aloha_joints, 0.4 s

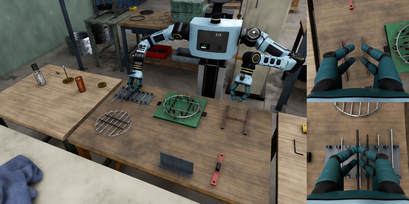R joints -29 64 25 119 56 -64 112, 461 -431 69, 54 -2 -84, -5 -100 0, 0, tips 19 -6 131, 19 7 131, -19 9 131, -19 -9 131. L joints 50 62 -45 128 -121 84 -48, 491 213 165, 51 -12 -85, -22 -98 0, 14, tips 19 15 131, 19 -15 131, -19 -15 131, -19 15 131. Torso joints 708. Base. Camera 1482 167 871, -72 -32 -61, -37 93 -6
[0.864, 1.084, -0.778, 2.232, -2.112, 1.461, -0.833, 0.13, 0.019, 0.015, 0.131, 0.019, -0.015, 0.131, -0.019, -0.015, 0.131, -0.019, 0.015, 0.131, -0.508, 1.124, 0.429, 2.085, 0.973, -1.112, 1.948, 0.00, 0.019, -0.006, 0.131, 0.019, 0.007, 0.131, -0.019, 0.009, 0.131, -0.019, -0.009, 0.131, 0.708, 0.000, 0.000, 0.000]

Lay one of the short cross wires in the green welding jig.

[0.864, 1.084, -0.778, 2.232, -2.113, 1.461, -0.833, 0.13, 0.019, 0.016, 0.131, 0.019, -0.015, 0.131, -0.019, -0.015, 0.131, -0.019, 0.015, 0.131, -0.489, 1.136, 0.368, 2.071, 0.945, -1.090, 1.982, 0.00, 0.019, -0.004, 0.130, 0.019, 0.004, 0.129, -0.019, 0.004, 0.129, -0.019, -0.005, 0.129, 0.709, 0.000, 0.000, 0.000]
